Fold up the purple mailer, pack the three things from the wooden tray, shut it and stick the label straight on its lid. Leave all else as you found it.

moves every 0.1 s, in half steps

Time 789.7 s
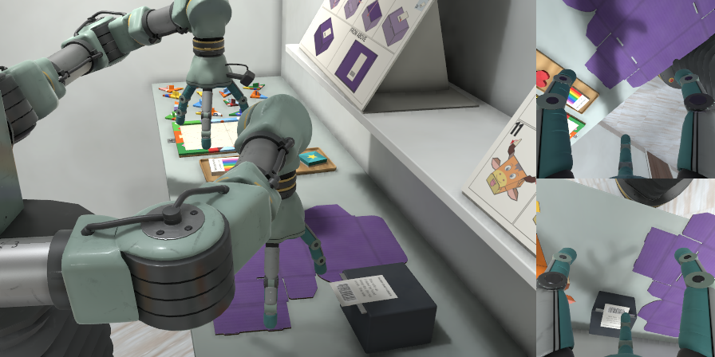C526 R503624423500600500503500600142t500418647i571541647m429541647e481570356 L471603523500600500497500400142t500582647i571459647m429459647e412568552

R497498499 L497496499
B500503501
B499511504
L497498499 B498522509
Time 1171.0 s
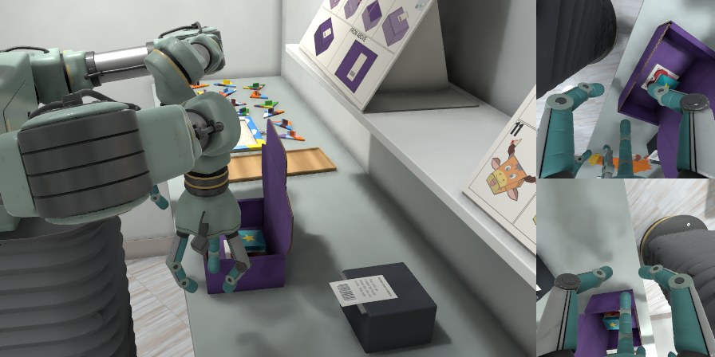C526 R480625426500600500414500550044t500470647i526515647m474515647e463547360 L466618474504600500540498592071t500543647i537479646m462478647e464570543

hold
hold
hold
R499490507502490499500 L505498518500504500500t500496500i497501500m503502499
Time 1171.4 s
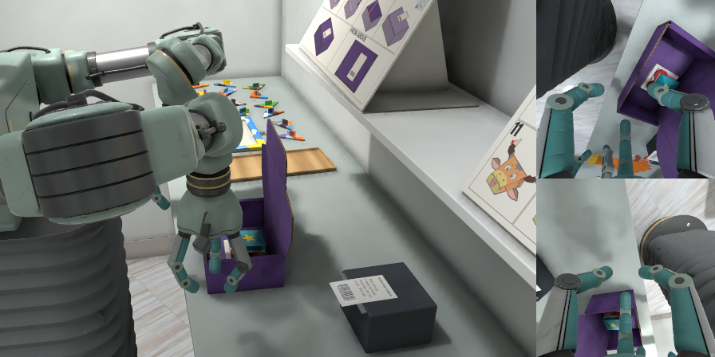C526 R481625426500600500414500550044t500470647i526515647m474515647e464547360 L466618474504600500540498592071t500543647i537479646m462478647e464570543

R505484513501478497500 L516500539501510502500t500488500i490506500m511506499
R514472527503460496500 L533502573499520503500t500488500i490506500m511506500
R520462535504444494500 L544502599500528504500t500497499i496502499m504502499
R525452544505430493500 L547498619499540503500t500489496i486508495m514509495
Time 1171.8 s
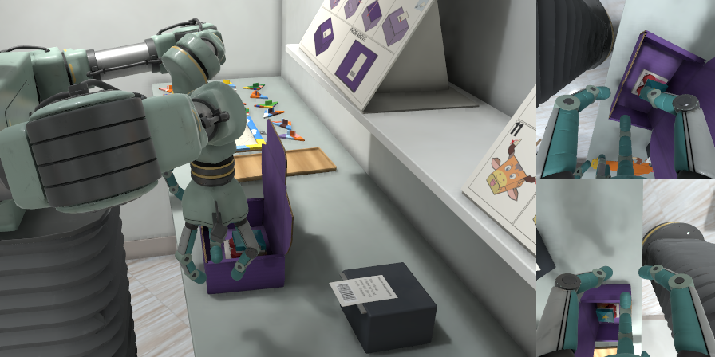C526 R483621429501600502405501531044t500470647i526515647m474515647e464546362 L471619484502600500549499587050t500533646i529484646m472483646e461569551

R526448547507422492500 L542492627498550501500t500497499i497502499m503502499
R530446545509418491500 L528484625499564498500t500489497i488507496m512507496
R534450541507416492500 L512476620497574495500t500503502i504498503m496498503
R542458526505414493500 L497470614498582492500t500498500i496502500m504502500
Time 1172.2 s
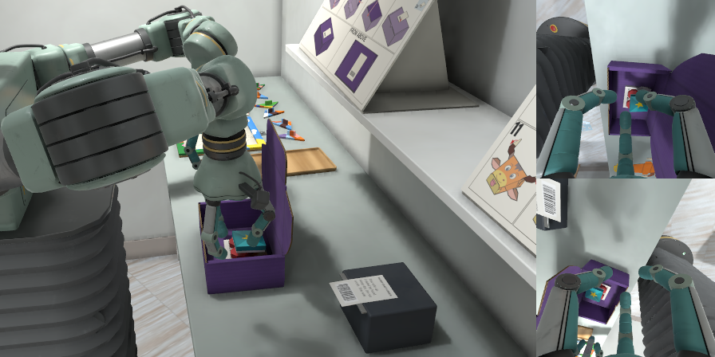C526 R488613436504600507401504488044t500470647i526515647m474515647e465542365 L476617503502600498575499566035t500526645i522488645m479488645e452566568

R554468513503414492500 L491468610495586491500t500505502i506496503m494497503
R567480499501416493500e508496516 L489468607497588490500
R580488493500418491500 L493468605497588490500
R590496501499424494500 L504472597498590492500
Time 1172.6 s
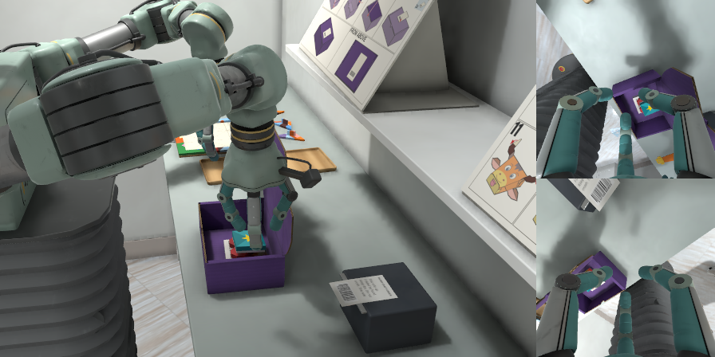C526 R499610437503599510416508447044t500470647i526515647m474515647e466541368 L475612520506600494596496526043t500530646i525485647m475486647e439562582

R594498517498432492500 L520478588500590491500
R584500529497448495500 L543486575503588492500
R567498531498462496500 L563492562505586493500
R540498522 L582496541505578493500
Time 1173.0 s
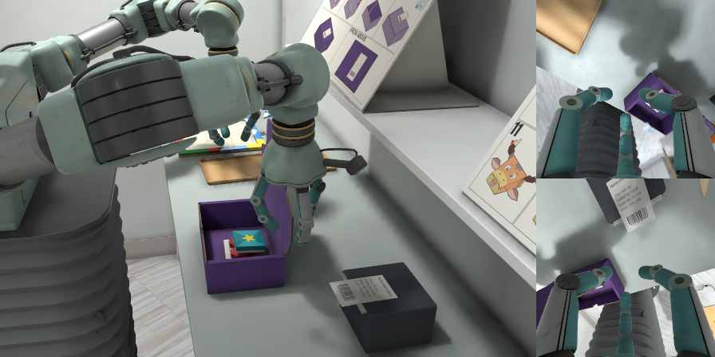C526 R511610441503600509434509426044t500470647i526515647m474515647e471542376 L482611531506599492598492480043t500530646i526485647m474485647e432560589

R522496511501490497500 L593498520505570493500
R506498504501496497500 L589498502504554495500
L574498491503538496500
L549496491503522496500
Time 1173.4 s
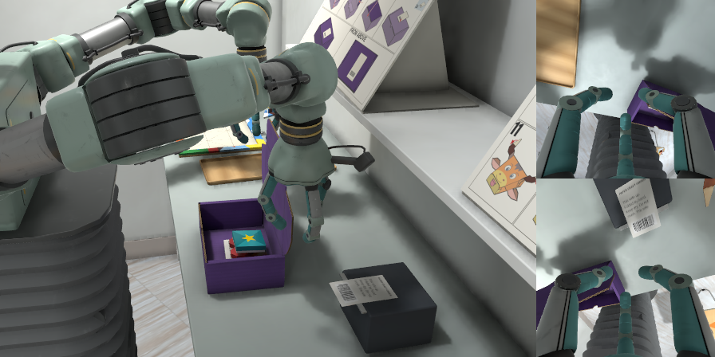C526 R513610442503599510436510424044t500470647i526515647m474515647e472542378 L495611532506600492588491453043t500530646i526485647m474485647e437558583

L526498494501512497500
hold
hold
R497496499
L497496499
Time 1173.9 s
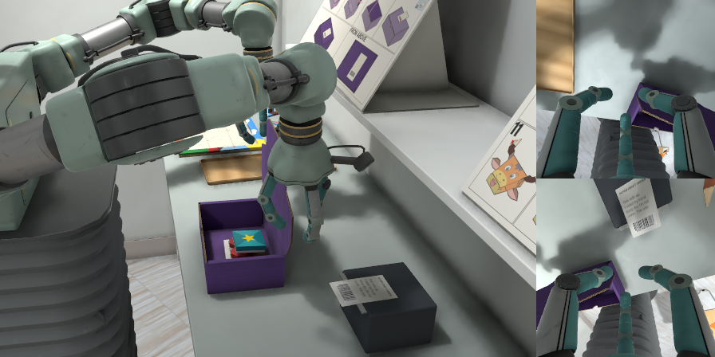C526 R513610442504599510436510424044t500470647i526515647m474515647e472542378 L497611532507599492586490450043t500530646i526485647m474485647e439558581

hold
hold
hold
L496496497
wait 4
R493498522 L502498477
